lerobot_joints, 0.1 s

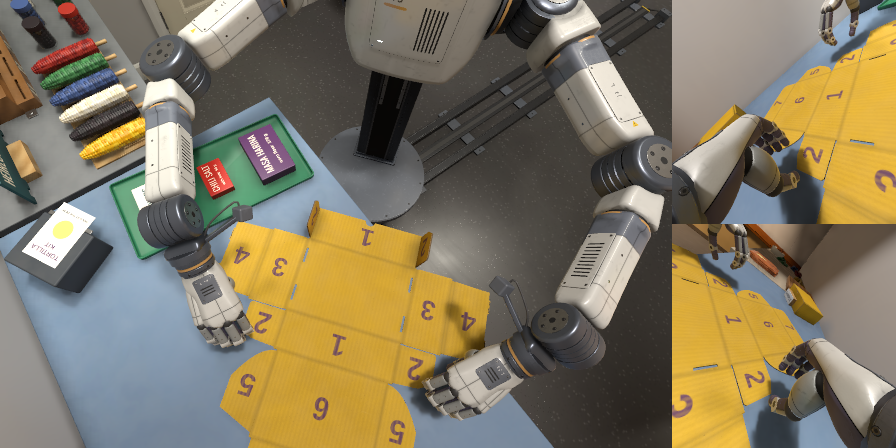R joints 72 36 -67 68 87 -48 -20, 732 -168 863, 16 15 -98, 72 66 22, 40, tips 15 19 124, 21 74 125, 4 75 125, -13 75 122, -27 77 109. L joints 80 40 -81 63 106 -44 -32, 736 214 862, 16 -16 -98, -70 68 -22, 40, tips 15 -19 125, 21 -74 125, 3 -74 126, -13 -75 121, -27 -77 109. Torso joints 585. Base. Camera 766 -9 1537, -36 -5 -93, -26 96 5
{"right_j1.pos": 72.4, "right_j2.pos": 36.2, "right_j3.pos": -67.5, "right_j4.pos": 67.9, "right_j5.pos": 87.5, "right_j6.pos": -47.5, "right_j7.pos": -19.7, "right_grip.pos": 42, "right_thumb_x.pos": 15.1, "right_thumb_y.pos": 18.8, "right_thumb_z.pos": 124.3, "right_index_x.pos": 21.0, "right_index_y.pos": 73.9, "right_index_z.pos": 125.1, "right_middle_x.pos": 3.6, "right_middle_y.pos": 74.7, "right_middle_z.pos": 125.4, "right_ring_x.pos": -13.0, "right_ring_y.pos": 75.1, "right_ring_z.pos": 121.9, "right_little_x.pos": -27.5, "right_little_y.pos": 76.6, "right_little_z.pos": 109.3, "left_j1.pos": 79.7, "left_j2.pos": 40.3, "left_j3.pos": -80.7, "left_j4.pos": 63.4, "left_j5.pos": 105.8, "left_j6.pos": -43.6, "left_j7.pos": -31.9, "left_grip.pos": 42, "left_thumb_x.pos": 15.2, "left_thumb_y.pos": -18.8, "left_thumb_z.pos": 124.5, "left_index_x.pos": 21.3, "left_index_y.pos": -74.3, "left_index_z.pos": 125.1, "left_middle_x.pos": 3.5, "left_middle_y.pos": -73.7, "left_middle_z.pos": 125.7, "left_ring_x.pos": -12.5, "left_ring_y.pos": -74.6, "left_ring_z.pos": 121.5, "left_little_x.pos": -27.2, "left_little_y.pos": -76.8, "left_little_z.pos": 109.2, "t1.pos": 584.8, "forward.pos": 0.0, "left.pos": 0.0, "turn_left.pos": 0.0}

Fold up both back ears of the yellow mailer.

{"right_j1.pos": 72.3, "right_j2.pos": 35.9, "right_j3.pos": -67.3, "right_j4.pos": 67.0, "right_j5.pos": 87.5, "right_j6.pos": -47.3, "right_j7.pos": -20.4, "right_grip.pos": 42, "right_thumb_x.pos": 15.0, "right_thumb_y.pos": 18.4, "right_thumb_z.pos": 124.7, "right_index_x.pos": 21.0, "right_index_y.pos": 74.0, "right_index_z.pos": 125.9, "right_middle_x.pos": 3.6, "right_middle_y.pos": 74.8, "right_middle_z.pos": 125.3, "right_ring_x.pos": -12.8, "right_ring_y.pos": 75.7, "right_ring_z.pos": 121.7, "right_little_x.pos": -28.0, "right_little_y.pos": 76.4, "right_little_z.pos": 109.6, "left_j1.pos": 79.4, "left_j2.pos": 39.7, "left_j3.pos": -80.3, "left_j4.pos": 62.0, "left_j5.pos": 105.9, "left_j6.pos": -43.6, "left_j7.pos": -32.8, "left_grip.pos": 42, "left_thumb_x.pos": 15.2, "left_thumb_y.pos": -18.4, "left_thumb_z.pos": 124.4, "left_index_x.pos": 21.2, "left_index_y.pos": -74.9, "left_index_z.pos": 124.9, "left_middle_x.pos": 3.5, "left_middle_y.pos": -73.9, "left_middle_z.pos": 125.7, "left_ring_x.pos": -13.0, "left_ring_y.pos": -74.9, "left_ring_z.pos": 121.4, "left_little_x.pos": -27.2, "left_little_y.pos": -76.8, "left_little_z.pos": 109.1, "t1.pos": 584.9, "forward.pos": 0.0, "left.pos": 0.1, "turn_left.pos": 0.0}
